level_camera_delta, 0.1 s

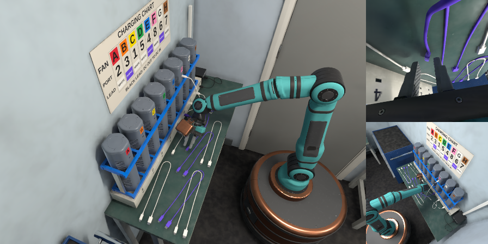R 26 1020 728, -33 76 -56, 86 0 -50, 24. Camera 1833, 0 75 66, 100 0 0

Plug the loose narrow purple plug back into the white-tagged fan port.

R501510500499502500500
